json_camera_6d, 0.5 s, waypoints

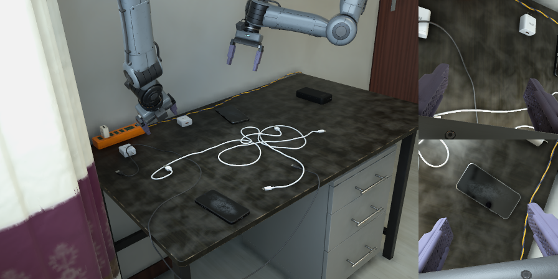R 125 -282 1509, -22 95 23, -91 -29 31, 94. L -154 -61 1251, 6 37 93, 78 -60 18, 94. Base. Camera 1380, -7 -89 -45
{"right": {"position": [0.125, -0.282, 1.509], "rotation": [-0.357, 0.138, -0.924, -0.907, -0.289, 0.307], "gripper": 0.094}, "left": {"position": [-0.154, -0.061, 1.251], "rotation": [-0.621, -0.711, 0.329, 0.781, -0.596, 0.185], "gripper": 0.094}, "base": [0.000, 0.000, 0.000]}

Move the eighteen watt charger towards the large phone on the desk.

{"right": {"position": [0.125, -0.282, 1.509], "rotation": [-0.357, 0.138, -0.924, -0.907, -0.289, 0.307], "gripper": 0.094}, "left": {"position": [-0.199, -0.054, 1.283], "rotation": [-0.979, -0.201, 0.022, 0.192, -0.893, 0.408], "gripper": 0.094}, "base": [0.000, 0.000, 0.000]}
